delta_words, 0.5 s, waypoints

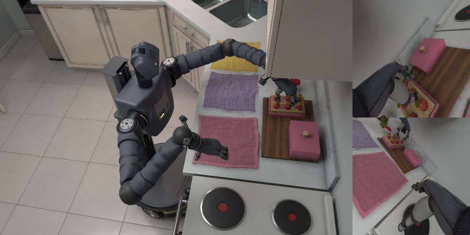R 20 1114 704, 0 100 0, 98 0 17, 96, tips 15 -12 123, 21 106 124, 4 106 125, -13 107 122, -28 104 102. L 396 1156 1004, 3 100 -2, -81 3 59, 37, tips 15 -20 124, 24 -73 125, 7 -73 125, -10 -40 66, -21 -39 60. Base. Camera 2196, -9 77 64, 99 11 0

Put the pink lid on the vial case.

R right 0 L right 54 down 5 near 146 tipnear 5 cw 4 tipright 6t500501500i500500500m500500500r500500500l501500499
